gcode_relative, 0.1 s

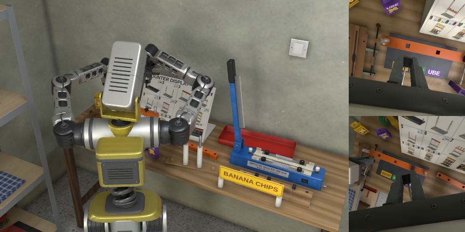R 525 -88 347, 41 11 -91, 5 -99 -10, 15. L 602 77 220, 22 -13 -97, -50 -86 0, 15. Base. Camera -1276 -154 1294, 84 -3 -54, -4 -100 0

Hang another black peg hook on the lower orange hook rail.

T1 G91 G1 X0.0 Y0.0 Z0.0 A0.0 B0.0 C0.0 S0.9
T2 G91 G1 X7.3 Y-4.6 Z-5.0 A0.0 B0.0 C0.0 S0.5
